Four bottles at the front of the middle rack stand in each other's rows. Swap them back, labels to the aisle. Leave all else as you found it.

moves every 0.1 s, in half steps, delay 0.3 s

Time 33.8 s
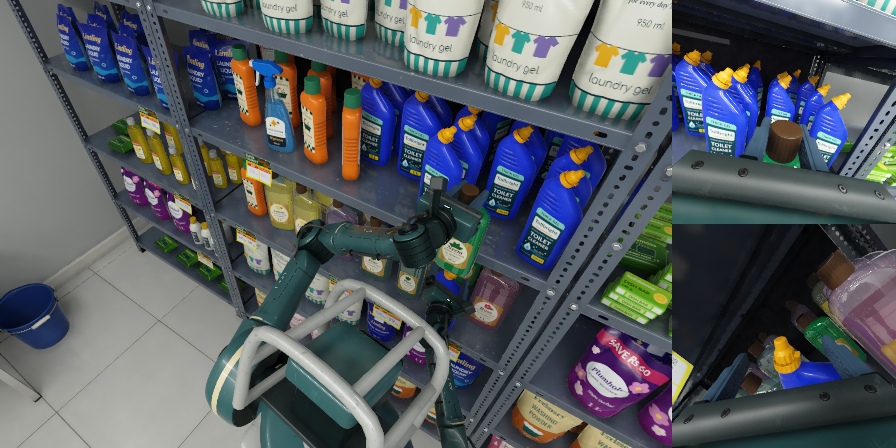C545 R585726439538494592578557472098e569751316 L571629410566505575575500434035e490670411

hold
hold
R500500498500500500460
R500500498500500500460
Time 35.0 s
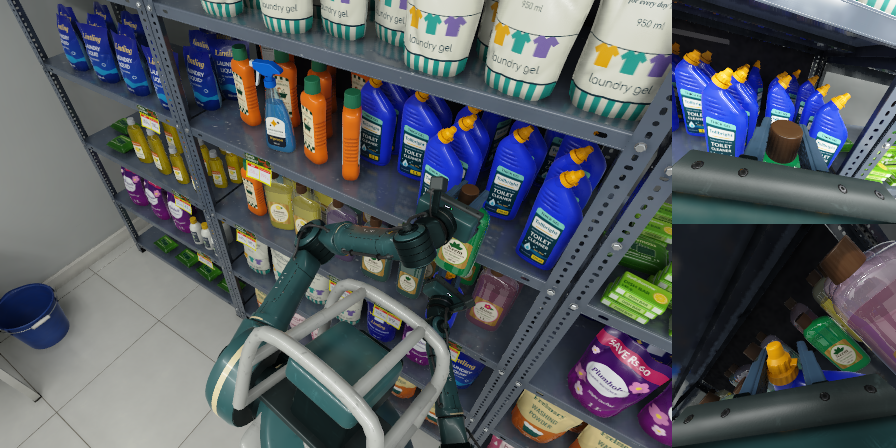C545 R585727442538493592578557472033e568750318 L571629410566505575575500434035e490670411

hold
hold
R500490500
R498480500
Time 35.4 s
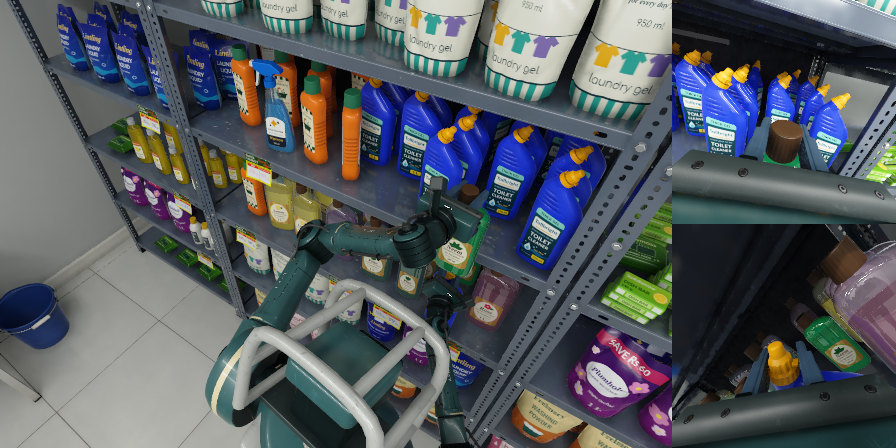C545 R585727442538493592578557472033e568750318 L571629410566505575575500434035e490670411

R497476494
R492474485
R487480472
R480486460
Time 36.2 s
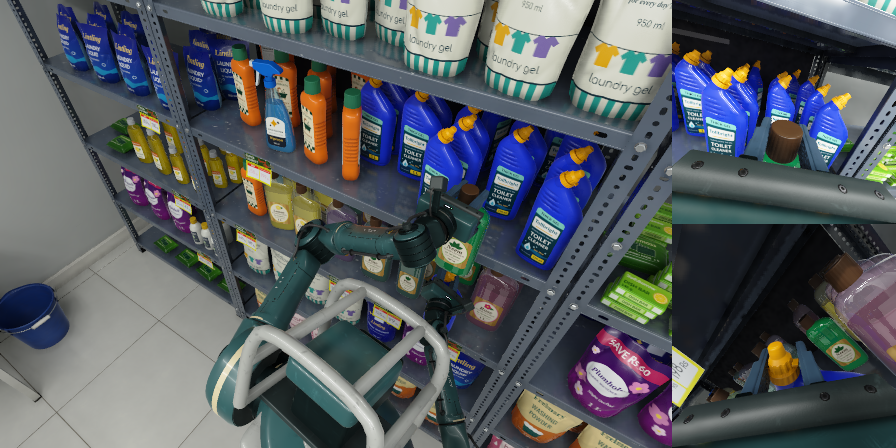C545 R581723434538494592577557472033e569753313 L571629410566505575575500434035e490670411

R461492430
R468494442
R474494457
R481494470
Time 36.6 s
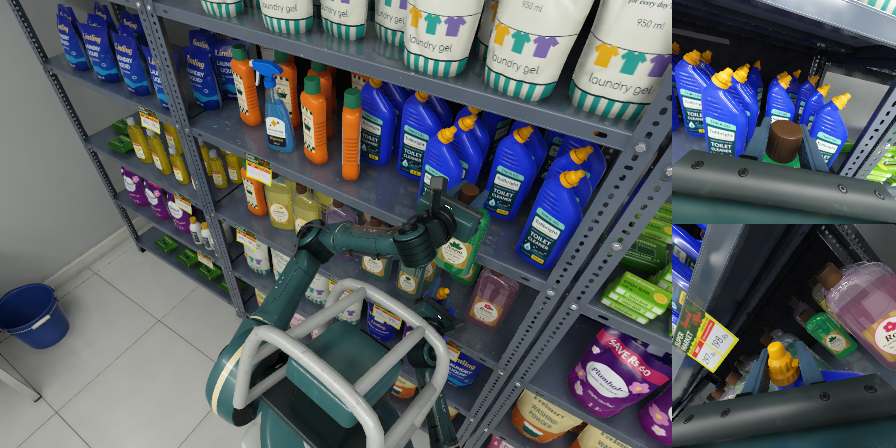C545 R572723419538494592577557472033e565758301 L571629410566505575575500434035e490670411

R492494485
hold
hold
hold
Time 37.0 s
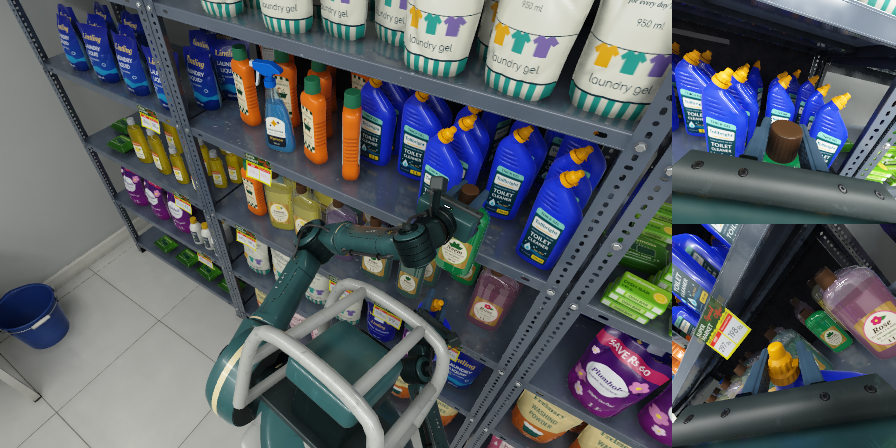C545 R568723412538494592577557472033e563760296 L571629410566505575575500434035e490670411

R498496498
hold
R496496498
R496496498
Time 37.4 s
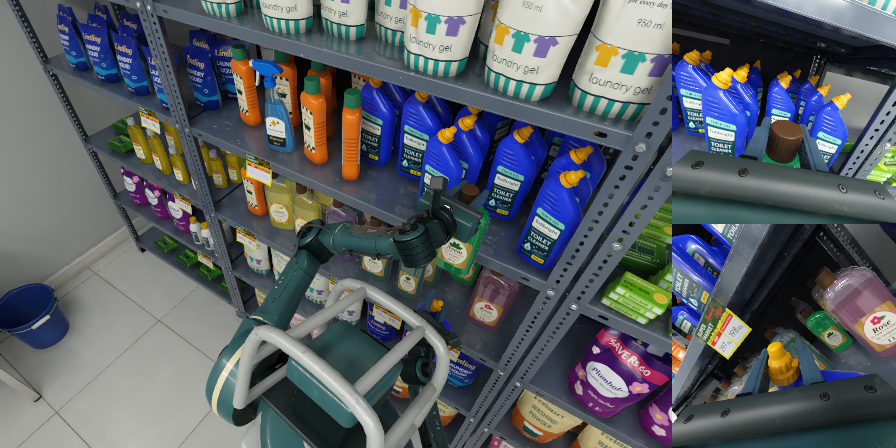C545 R568723413538493592578557472033e563760296 L571629410566505575575500434035e490670411

hold
hold
hold
R511492487 L485502504500502500500
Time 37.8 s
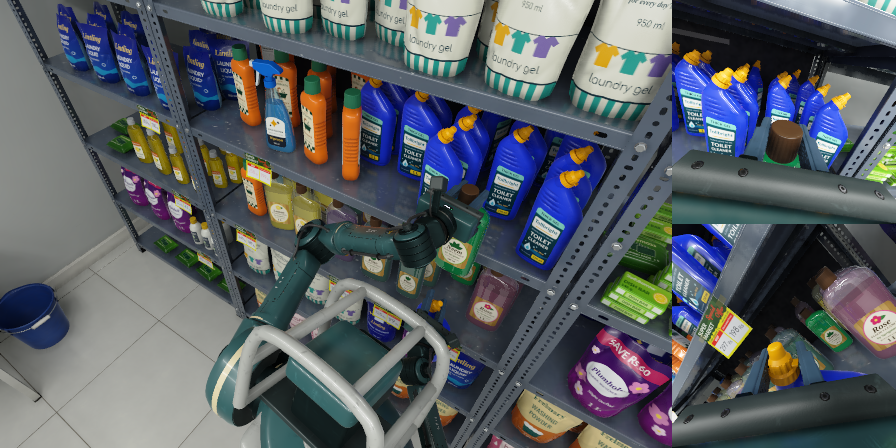C545 R568723412538493592578557472033e563760295 L571629410566505575575500434035e490670411

R529488477 L468510513500504500500
R546484465 L452524521500506500500e455540525
R557480456 L445538524500506500500
R570472445 L443558528500510500500
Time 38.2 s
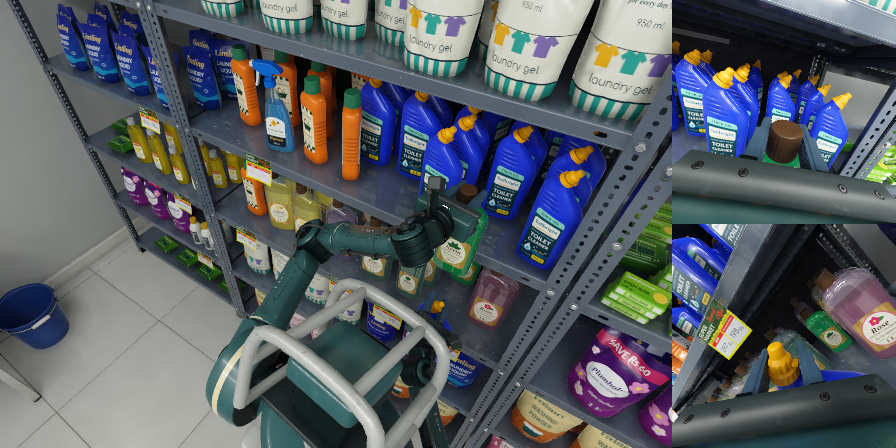C545 R571722410538494592577557472033e565760294 L568630412567505574574500433035e487672413

R579460440500500498500 L445572526500512500500
R579446440500498498500 L451590523500512500500
R577434442 L460598520500512500500
R570424447500498498500 L468606515500512500500
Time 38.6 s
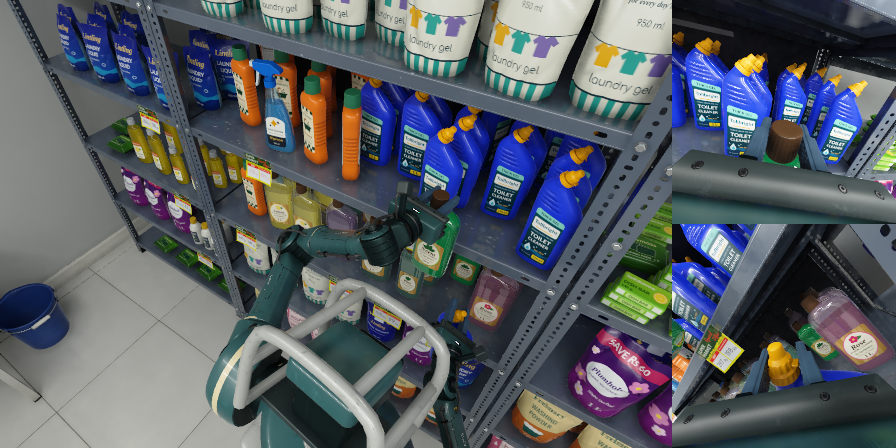C545 R585717399538494592577557472033e579758284 L557642418572505569570500428035e472685418

R563416452 L474608513500510500500
R555406458500498498500 L481612510
R548402463500498498500e573438494 L487610509498502500500e441572472
R539396470 L495610506498500500500
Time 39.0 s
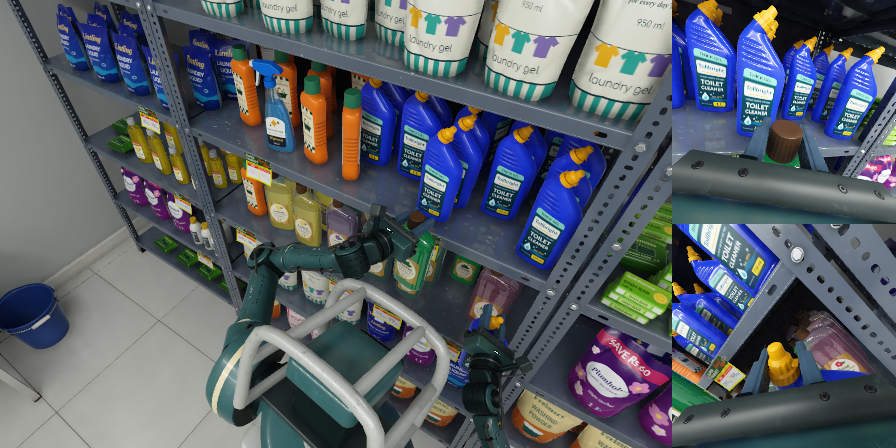C545 R600702388536494593578557473033e598748277 L550664422577505563563501423035e453702418

R530392479500498498500 L500610504498496500500
R520386486500498498500 L506610501500492500500
R513382491500498496500 L510612499500490500500
R500382500e539430569 L519608496500488500500
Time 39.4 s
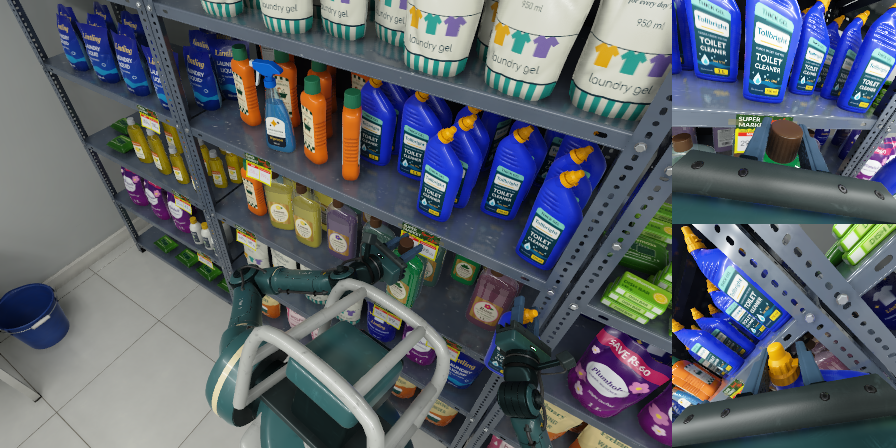C545 R609682382535494593578557474033e612734277 L549687424577505563563500423035e442716412

R491382509502498496500e525428583 L525606493500486500500
R476386520e514424596 L533596489498484500500
R465388526502498498500e506418599 L540584484500484500500
R452394533e493414604 L547566479500486500500
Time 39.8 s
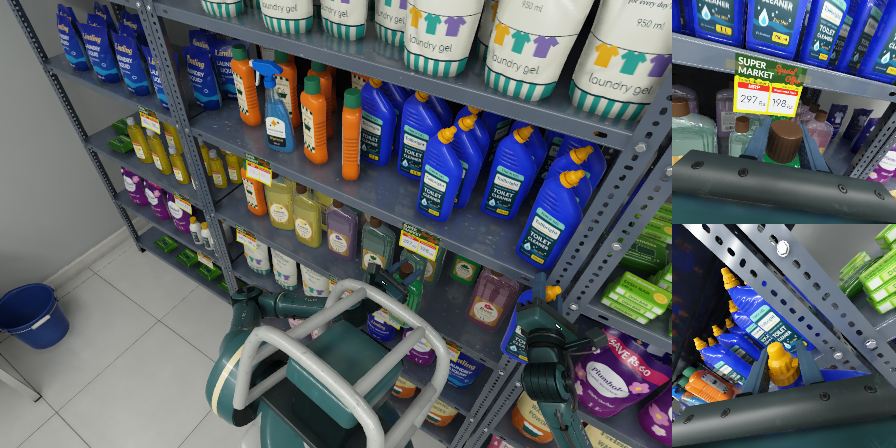C545 R609658381534494594579557475033e621719290 L553711423572505570570501428035e444730404

R444400538502498498500e481414601 L549552477500488500500
R435412545 L548532483498492498500
R426422550502498498500 L545520491500494500500
R420438554500498500500 L539508508500496500500
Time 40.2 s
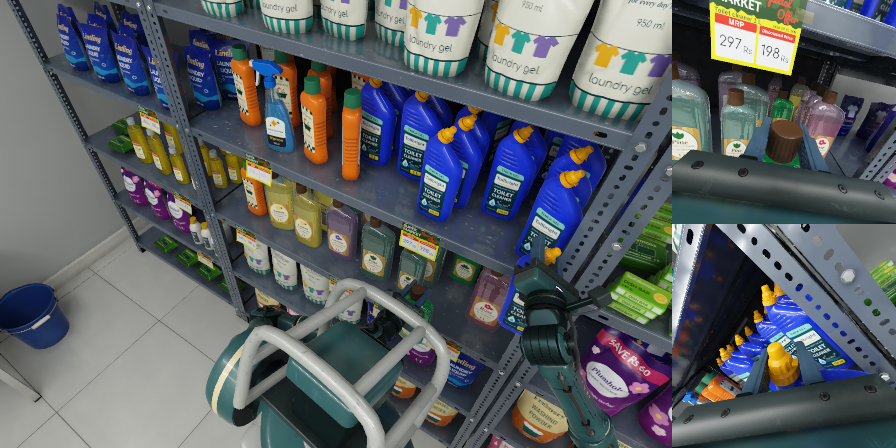C545 R601637388533494594579557476033e620701311 L563727419564506577577501436035e457741397

R418452556500498500500 L538504524
R426468550 L539498546
R437478544 L546498559
R455486529e464482534 L547496567
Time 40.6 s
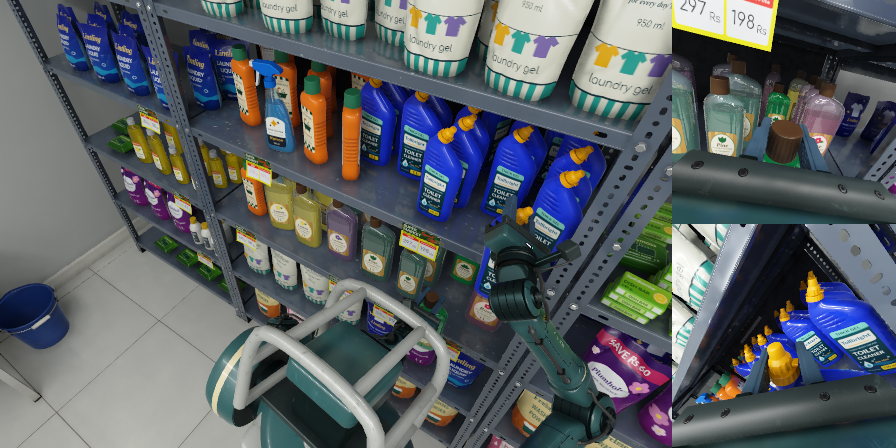C545 R585624400532494594579557477033e611687328 L572730421562506579579500438035e466743394

R470490519 L547496565
R483492508 L540496557
L532496542
L520502524
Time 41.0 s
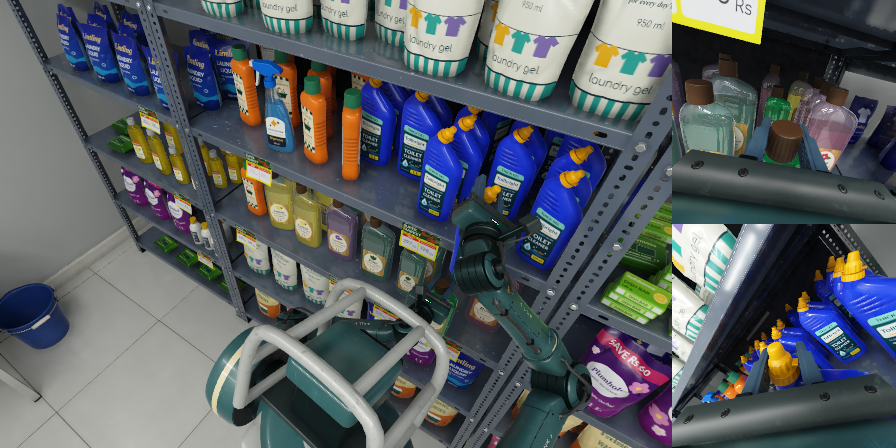C545 R575622408532494594579557477033e603682336 L582730434562506579579500438035e473738397

L509506511
L502506504
R498496498500498500500 L498500500
hold
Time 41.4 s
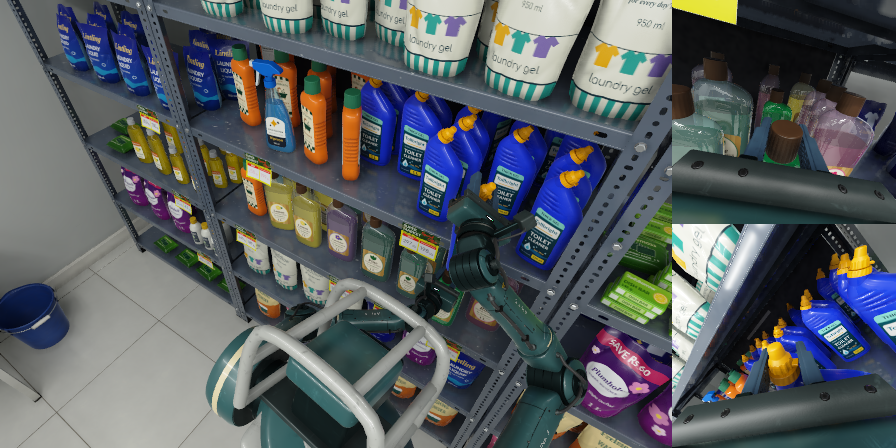C545 R575621408532493595579557477033e603682336 L587731440562506578579500438035e477736398

hold
hold
hold
hold
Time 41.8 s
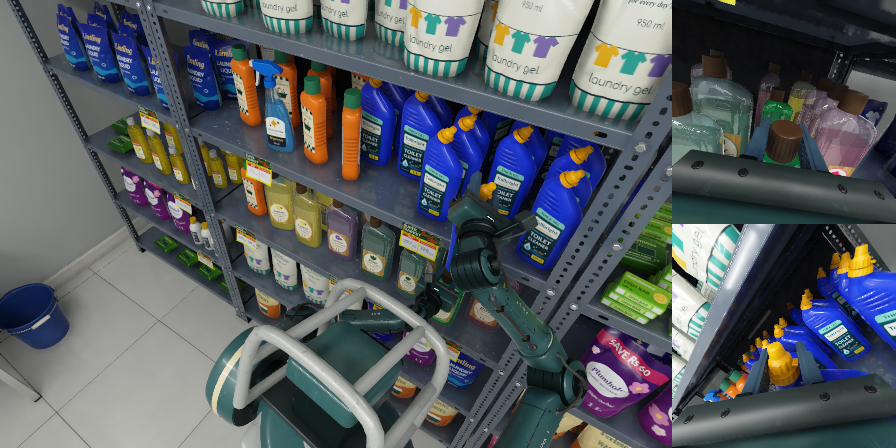C545 R575621408531493595579557478033e603682336 L587732441562506578578500438035e477736398

L500494498
hold
L498494498500500498500
hold
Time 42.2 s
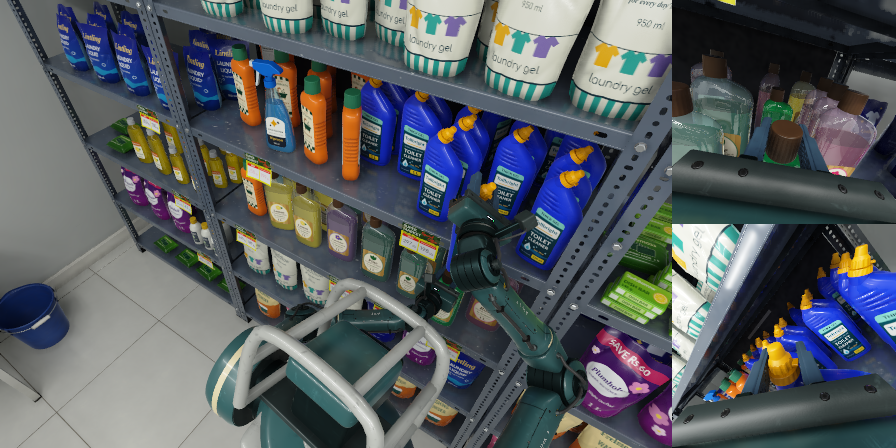C545 R575621408531494595579557478033e603682336 L587732441562506578579500438035e477736398

hold
L500500498
L500504498
L500508498
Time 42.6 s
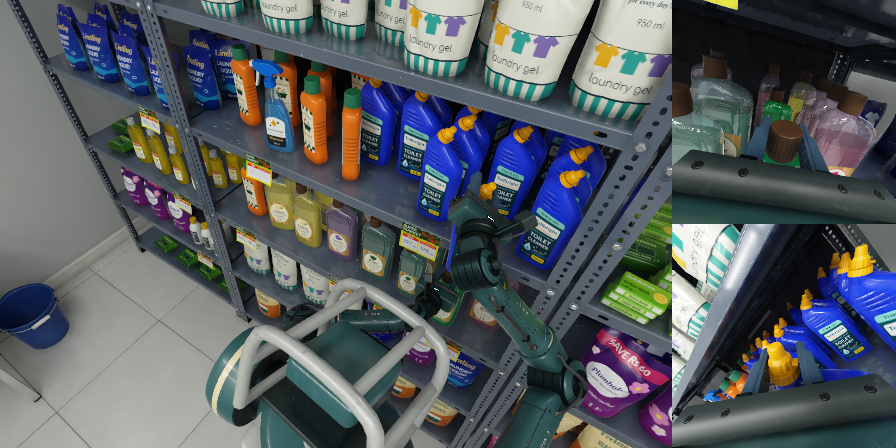C545 R574621408531494595579557478033e603682336 L586731440562505578579500438035e477736398

L498508498
L498510498
L498510500
L500510500
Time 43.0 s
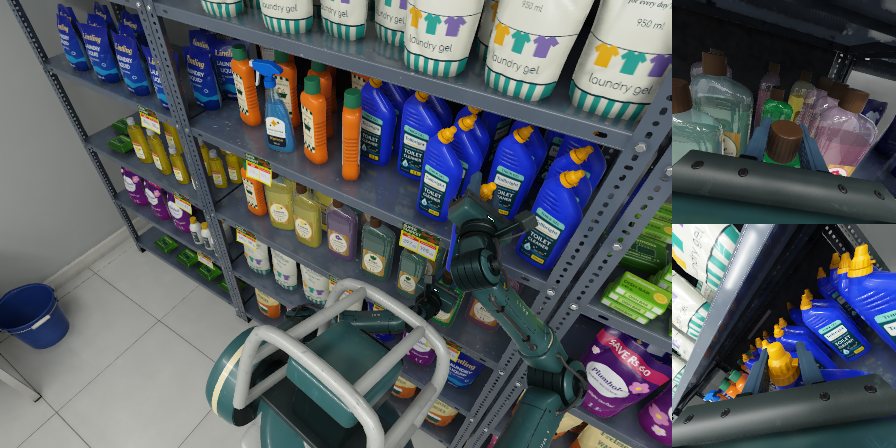C545 R575621408531494595579557478033e603682336 L587733440562505578578500438035e477737397

L498496498
hold
L500496500
hold
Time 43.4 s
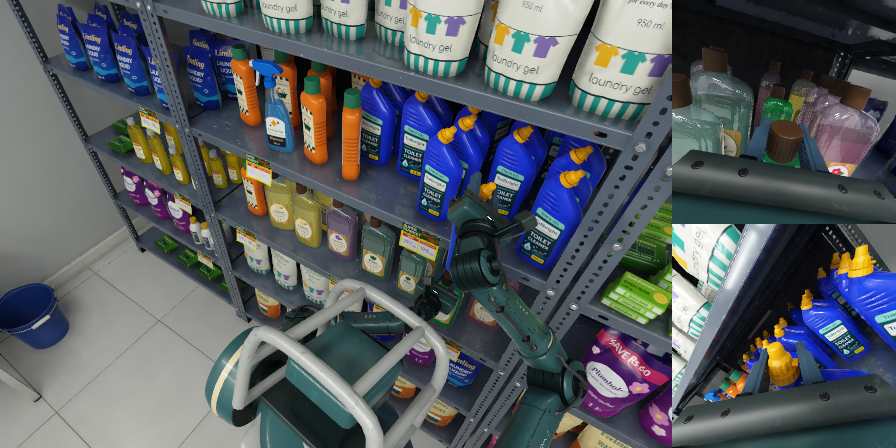C545 R574621408531493595579557478033e603682336 L586734440562505578578500438035e477737397

hold
hold
L500498498502500500532
hold
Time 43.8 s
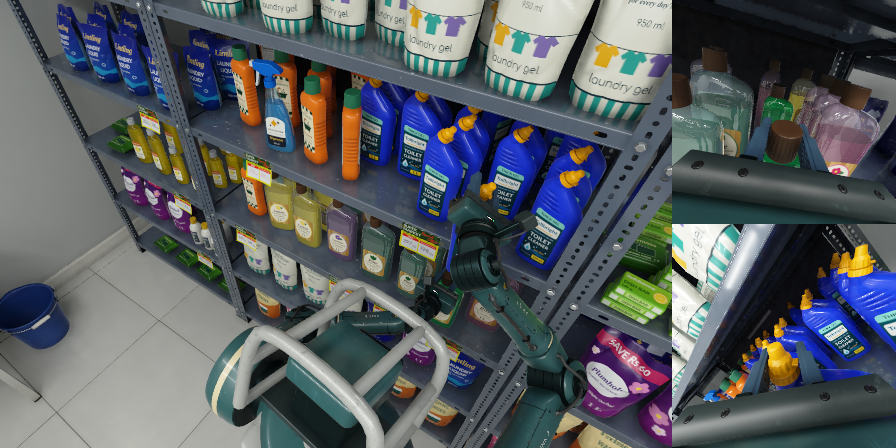C545 R574621408531494595579557478033e603682336 L586734440562505578578500438035e477737397

hold
hold
hold
hold
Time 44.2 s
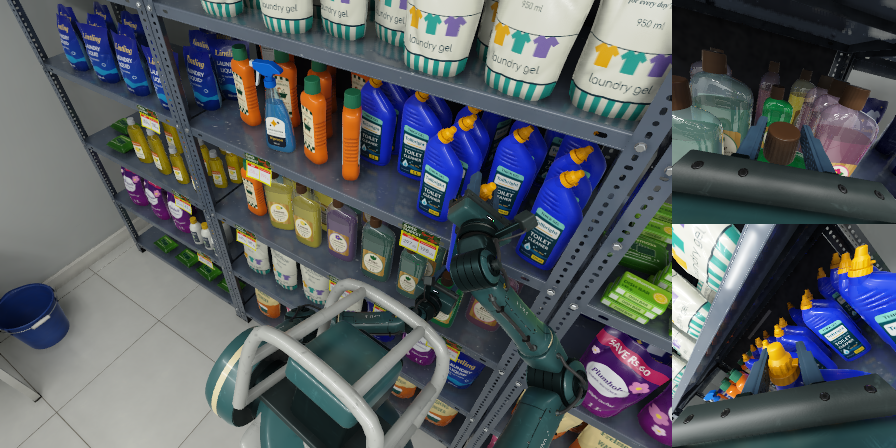C545 R574621408531493595579557478033e603682336 L587734440562505578578501438054e477737397

L496500498
L488500483
L478500465500498500500
L464500446
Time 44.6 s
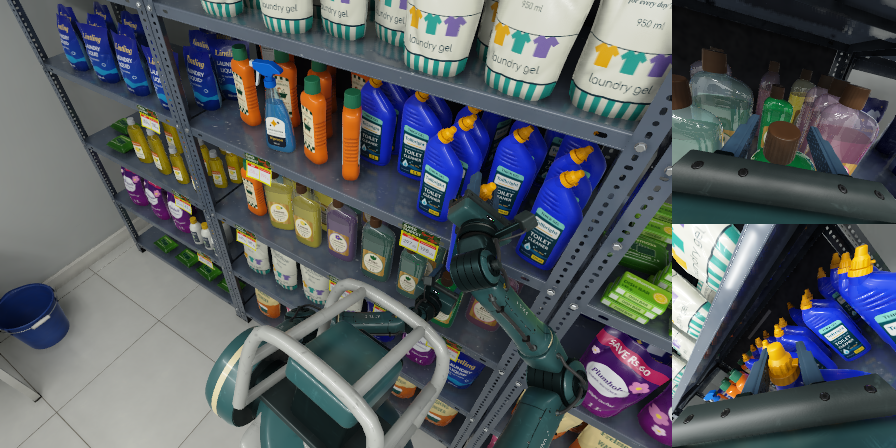C545 R574621408531493595579557478033e603682336 L586734440562505578578501438067e477737397

L453498435500500500539
L446502436
L441504446
L431510465
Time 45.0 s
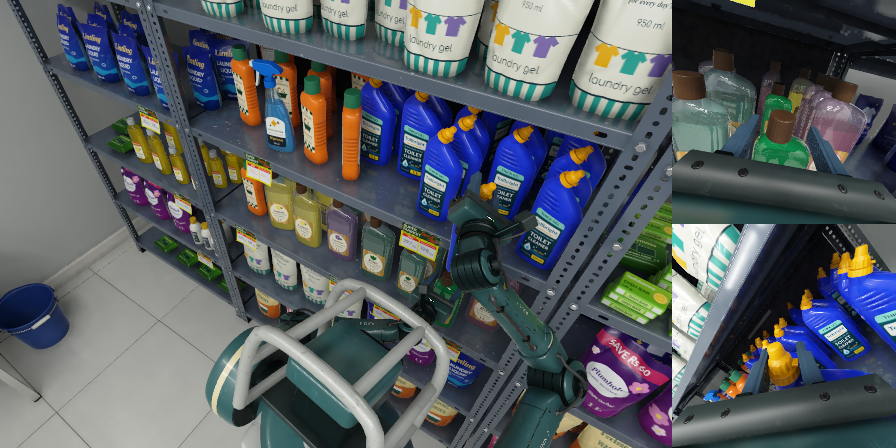C545 R574621408531493595579557478033e603682336 L580734430561505579579500438072e471741395

L421518484500502500500
L411526505500504498500
L406530518500504498500
L404530530500504500500
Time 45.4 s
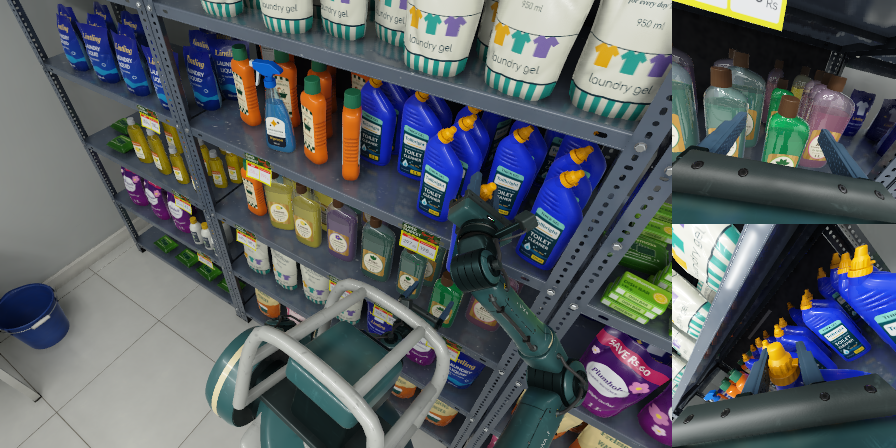C545 R575621408531493595579557478033e603682336 L566736423562505578578501438106e458744394

L408532534502504500500
L411534541502504500500
L415534545500504500500
L419530546500504500500
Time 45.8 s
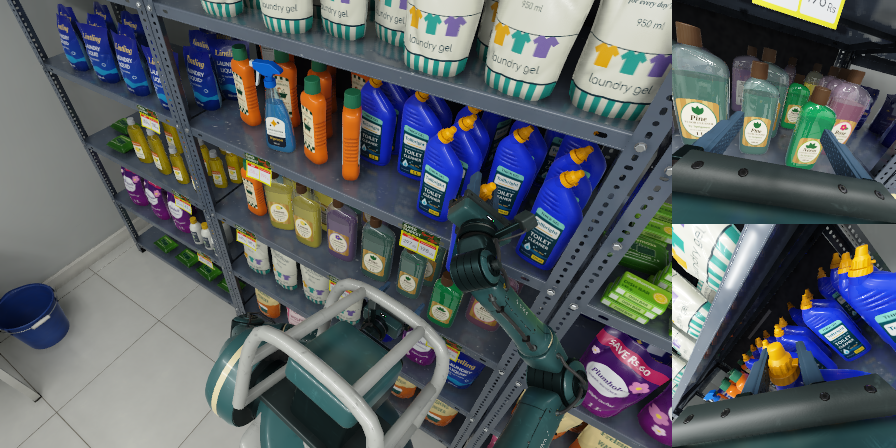C545 R574621408531493595579557478033e603682336 L546743428565505576576500435106e436739394

L425528544500504500500
L442522534e456462499
L461516524500502500500
L481508512
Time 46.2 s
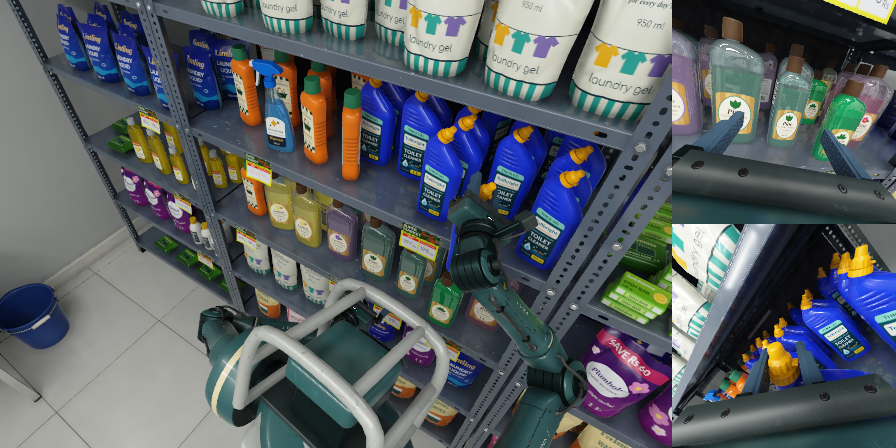C545 R574621408531493595579557478033e603682336 L529750438567505574574501433106e419730393

hold
hold
hold
hold
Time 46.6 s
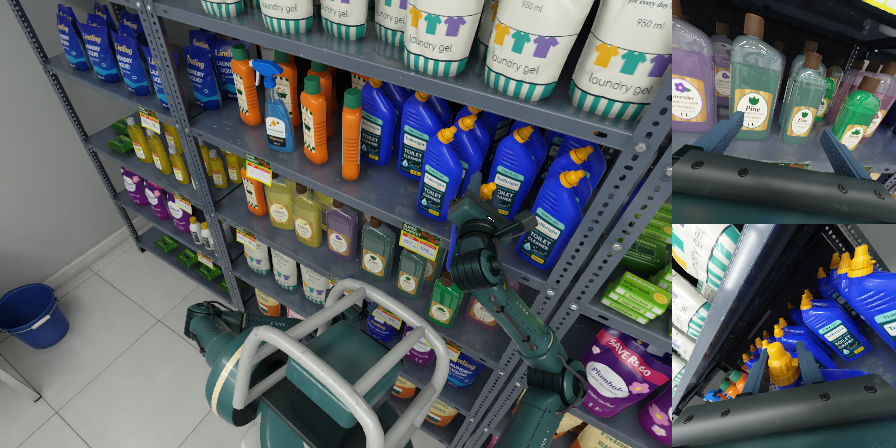C545 R574621408531493595579557478033e603682336 L524752441568505573573501432106e415726393

hold
L502500500
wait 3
R507496513
R515496528
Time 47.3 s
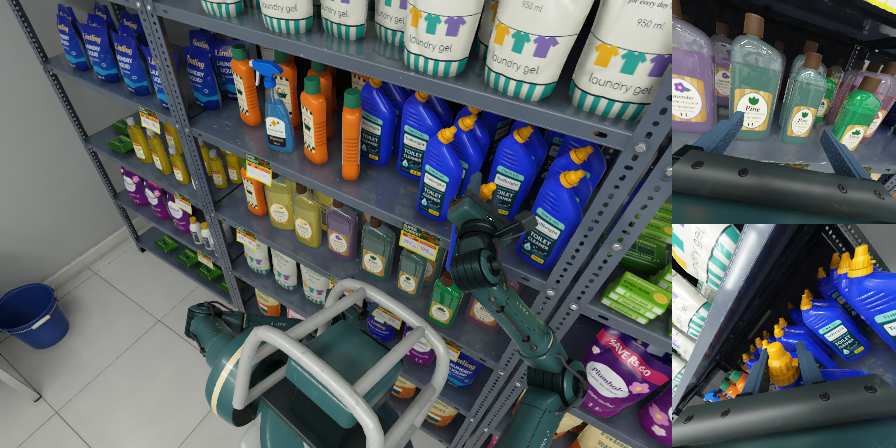C545 R574621408531494595579557478033e603682336 L525752441568505573573501432106e416727393

R524498543
R530498556
R535498566
R538498574
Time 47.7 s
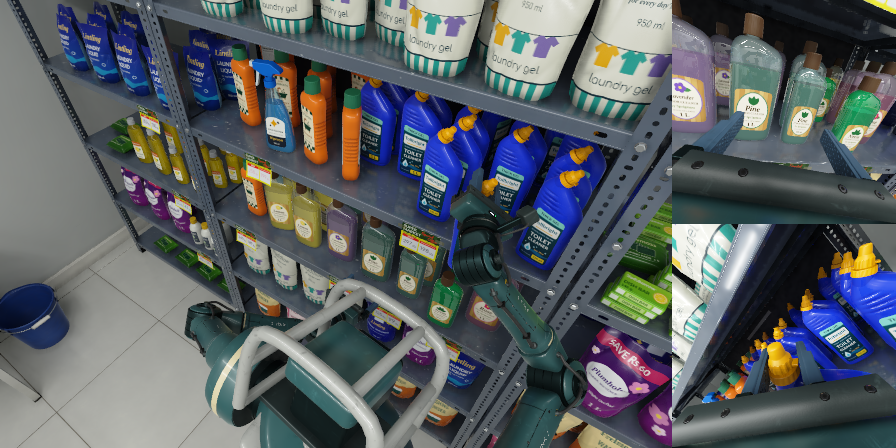C545 R577621413531493595579557478033e603682336 L524752441568505573573501432106e416727393

R538498576
R536496576
R533496570
R527496563
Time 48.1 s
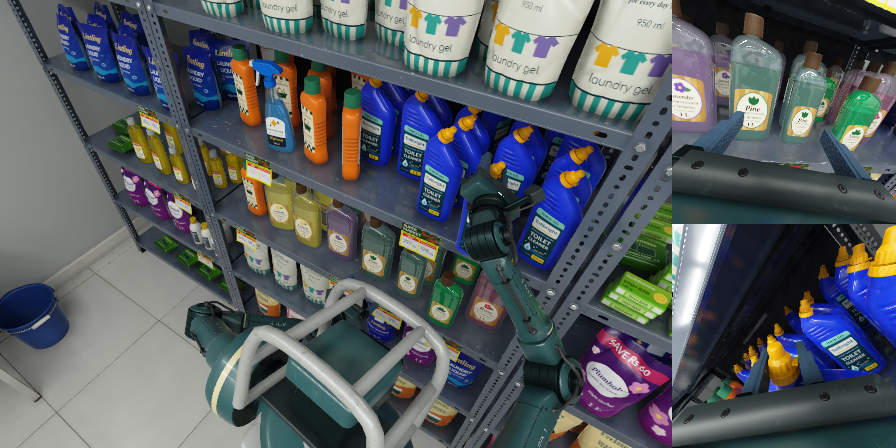C545 R586622428531493595579557478033e601682338 L525752441568505573573501432106e416727393

R521496550
R514494538
R508500521
R501504508
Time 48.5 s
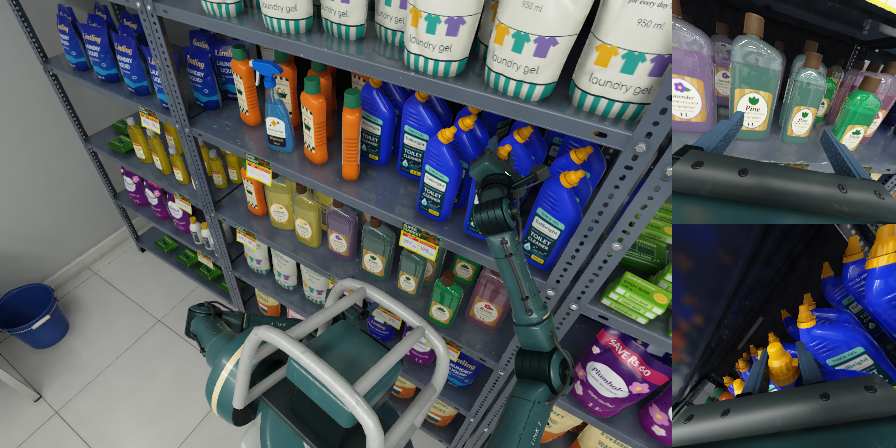C545 R593622442531493595579557478033e597679341 L525752441568505573573501432106e416727393

R500504502
R498498500
hold
hold
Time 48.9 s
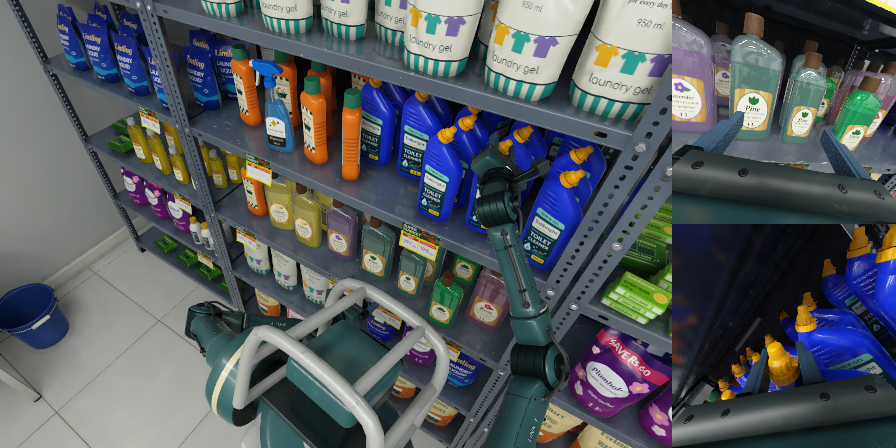C545 R594623445531493595579557478033e596679341 L525752441568505573573501432106e416727393

hold
R498500498
R498504498
R500508498500500500500
R500512500
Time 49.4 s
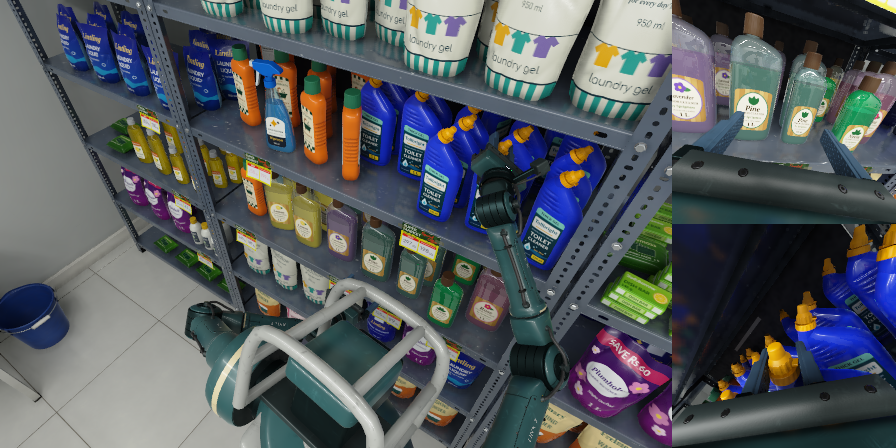C545 R594623445531494595579557478033e596679341 L525752441568505573573501432106e416727393

R500498502
hold
hold
R498496498
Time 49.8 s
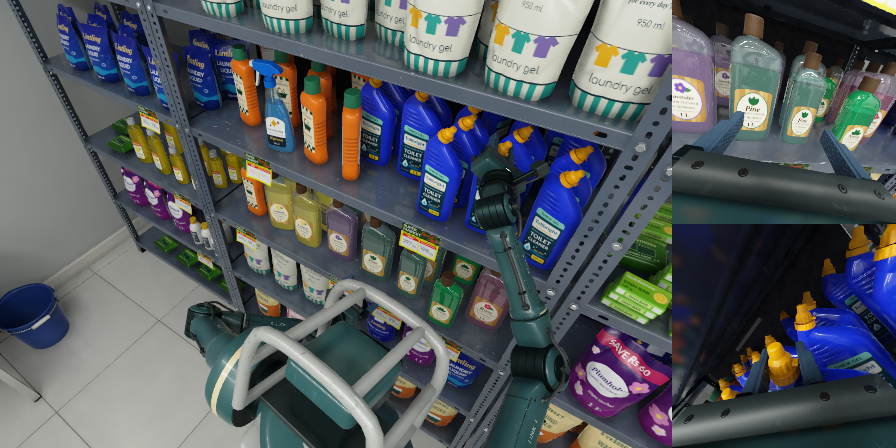C545 R594623444531492595579557478033e596680341 L524752441568505573573501432106e416727393

hold
hold
R498500498500500500540
R498500498500500500540
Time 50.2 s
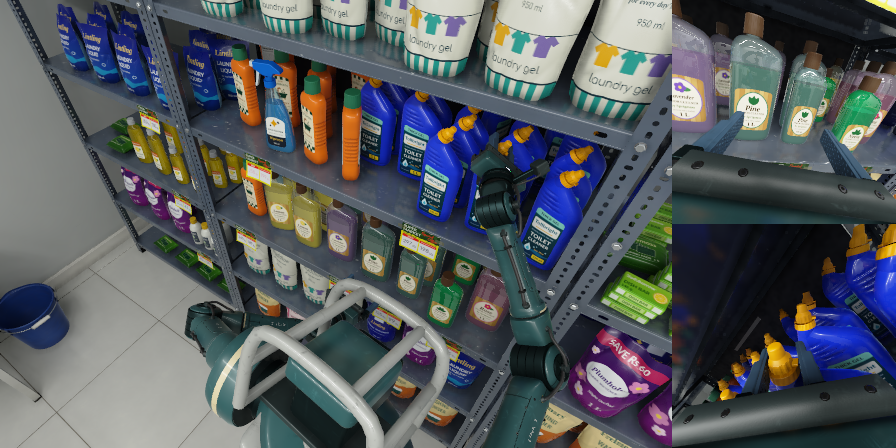C545 R594623445531493595579557478033e596679341 L524752441568505573573501432106e416727393

R500500500500500500540
R500504502498500500534
R500506504
hold
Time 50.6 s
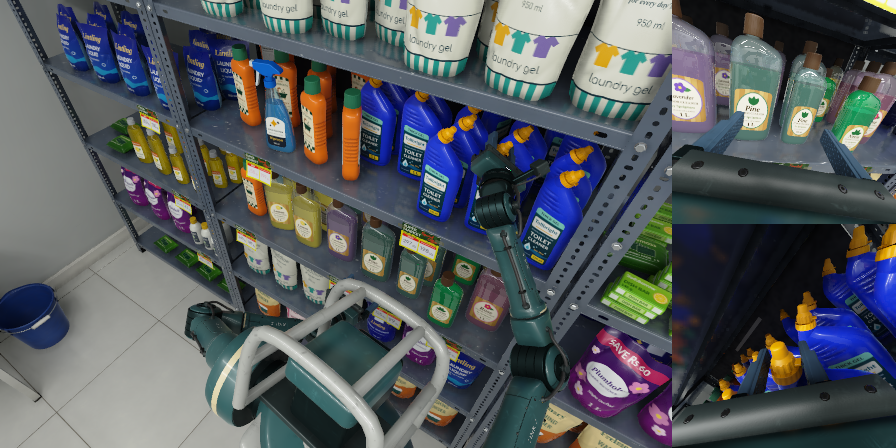C545 R594623444531493595579557478049e596679341 L524752441568505573573501432106e416727393

hold
hold
R501500494
R502496484
